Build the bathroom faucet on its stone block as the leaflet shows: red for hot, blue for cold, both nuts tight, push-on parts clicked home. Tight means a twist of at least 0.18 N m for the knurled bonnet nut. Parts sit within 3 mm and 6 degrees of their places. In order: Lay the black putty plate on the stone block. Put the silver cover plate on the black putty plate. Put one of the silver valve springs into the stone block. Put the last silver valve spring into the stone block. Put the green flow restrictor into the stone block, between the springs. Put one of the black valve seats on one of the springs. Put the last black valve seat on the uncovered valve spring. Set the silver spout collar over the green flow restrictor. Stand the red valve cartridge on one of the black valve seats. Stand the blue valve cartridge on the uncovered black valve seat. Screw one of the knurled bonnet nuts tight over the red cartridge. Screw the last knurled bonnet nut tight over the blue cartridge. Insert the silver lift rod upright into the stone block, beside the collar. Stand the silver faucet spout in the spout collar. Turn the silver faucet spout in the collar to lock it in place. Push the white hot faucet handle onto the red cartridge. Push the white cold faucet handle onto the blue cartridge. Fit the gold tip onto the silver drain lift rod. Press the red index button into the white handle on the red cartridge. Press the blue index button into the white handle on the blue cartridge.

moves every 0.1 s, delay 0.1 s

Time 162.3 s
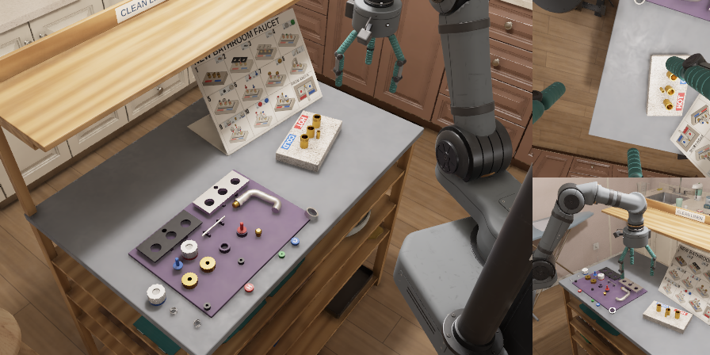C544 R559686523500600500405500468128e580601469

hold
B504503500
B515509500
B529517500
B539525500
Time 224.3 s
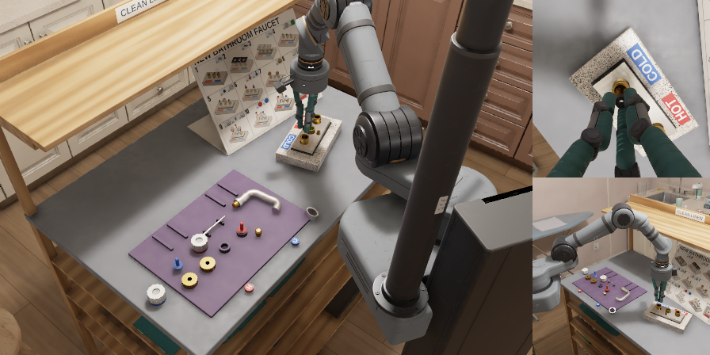C544 R527744551500600500405500532014e539631508

R500513500
R500510500
R500507500
R500504500
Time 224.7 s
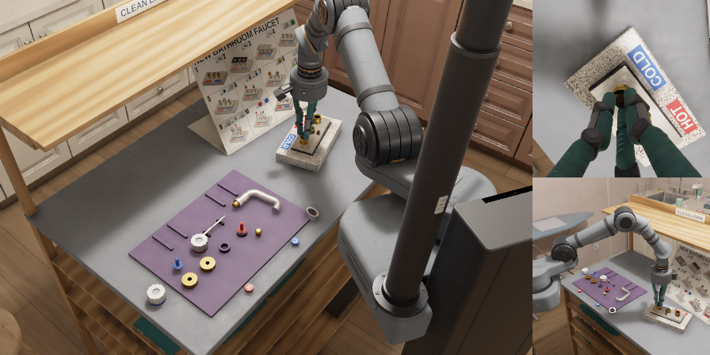C544 R527749551500600500405500532014e539634509

hold
hold
R500500500500500500510
R500500500500500500508
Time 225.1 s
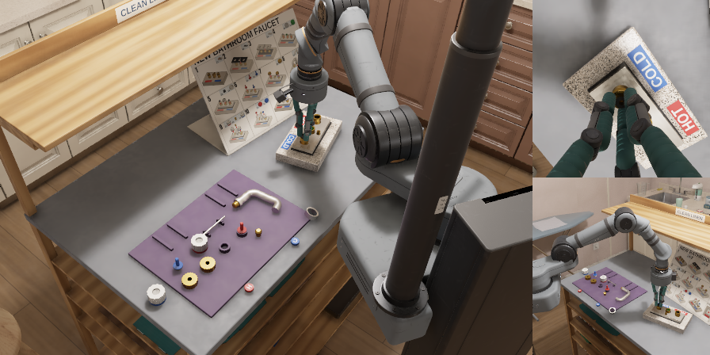C544 R527749551500600500405500532014e539635510

hold
hold
R500497499500499501500
R500490498500498501500
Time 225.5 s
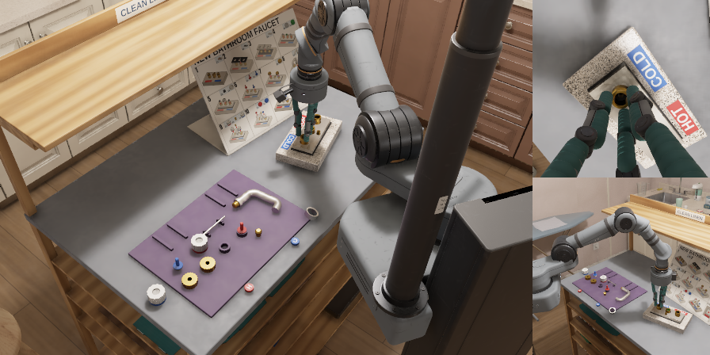C544 R527749551500600500405500532022e539634510

R502486489500494504500
R504487473499489508500
R505491458499485511524e516475481
R506496449499482514500
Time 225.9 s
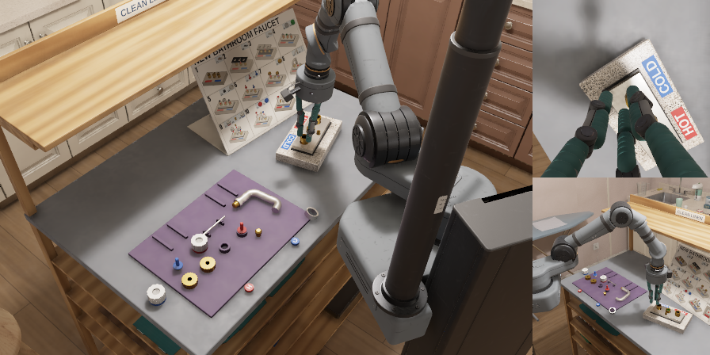C544 R528744540489599499402489518022e544625504

R507501444499480515500
R508505444499480515500
R508508444499480515500
R507512442499479515500
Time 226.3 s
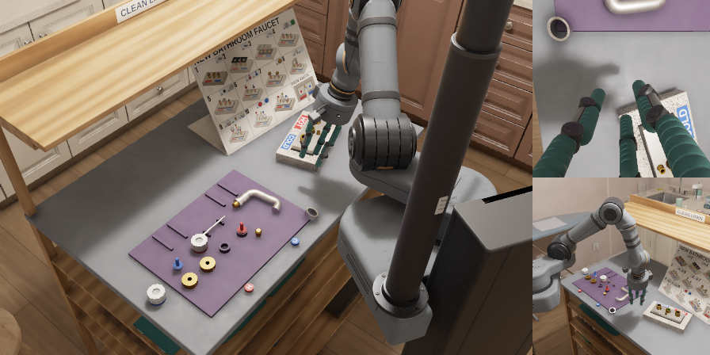C544 R531745519471596494405471493045e551621499

R506515445499479515500
R506517453499481513500
R505518465499485511500
R503517479499489507500
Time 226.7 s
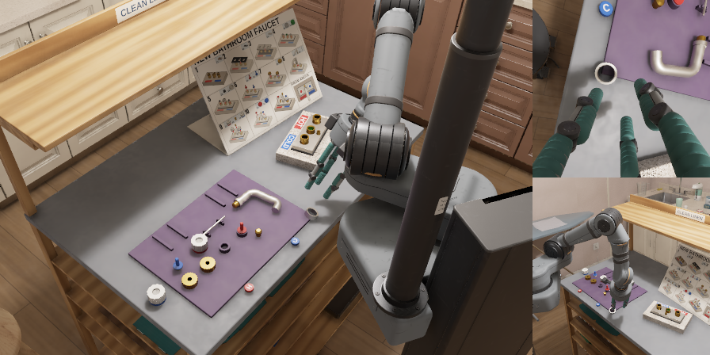C544 R534752497455588483418452468046e563628498

R502512490499493504500
R501506496
hold
hold
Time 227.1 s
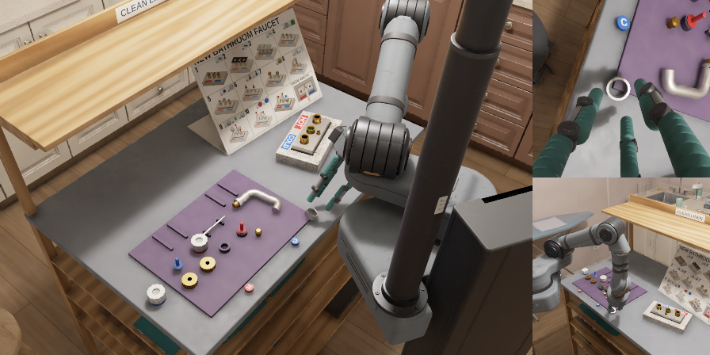C544 R534756493452585478424447462046e568635501

R497504497501502497500
R493509494502505493500
R491514492504507490500
R491517493504508490500
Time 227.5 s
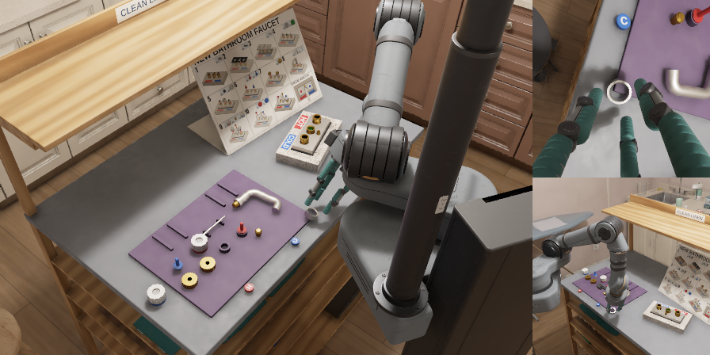C544 R533758491456588482419453465046e565635498

R495514496503506492500
R498509499502504494474
R499505501
R499503500
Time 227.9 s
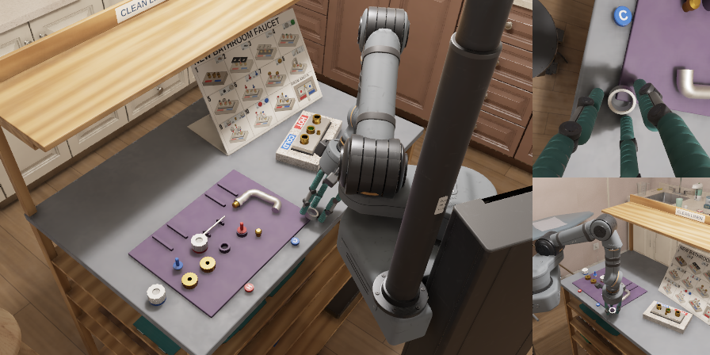C544 R531764489465593489412463470041e556636491

hold
hold
hold
R502493501
